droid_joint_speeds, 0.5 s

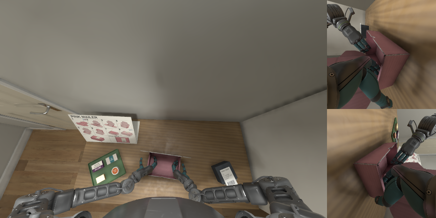R joints 7 44 -107 102 -67 -57 40, 125 -117 62, 70 -19 -69, 14 98 -13, 28, tips 15 24 124, 20 67 125, 4 67 125, -13 68 122. L joints -5 49 -84 103 -77 -32 34, 158 113 61, 74 3 -68, 7 99 12, 83, tips 15 3 124, 21 -97 125, 4 -92 125, -12 -93 121. Torso joints 711. Base. Head 0 69. Camera 216 0 949, 36 0 -93, 0 -100 0

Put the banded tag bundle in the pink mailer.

[0.24, 0.61, -0.05, 0.76, 0.73, 0.46, -0.03, 0.74, 0.000, 0.002, 0.000, 0.000, 0.000, 0.000, 0.000, 0.000, 0.000, 0.000, 0.000, 0.000, 0.06, 0.49, 0.08, 0.61, 1.08, 0.08, 0.11, 0.18, 0.000, 0.000, 0.000, 0.000, 0.003, 0.000, 0.000, 0.000, 0.000, 0.000, 0.000, 0.000, 0.002, 0.000, 0.000, 0.000, 0.00, 0.00]
